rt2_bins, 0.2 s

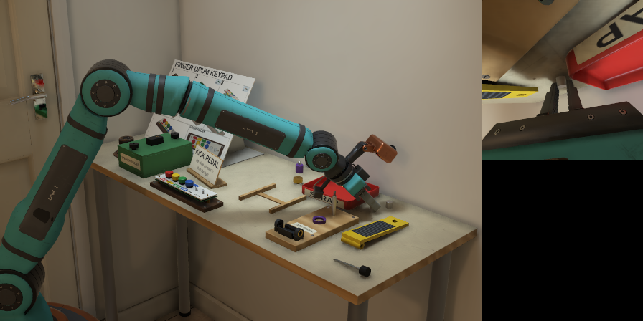R 759 -659 22, 56 -40 -73, 58 81 0, 17. Base. Camera -677 -1452 737, 71 62 -35, 66 -75 -1

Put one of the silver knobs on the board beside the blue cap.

0 127 130 139 128 128 128 254 128 128 128
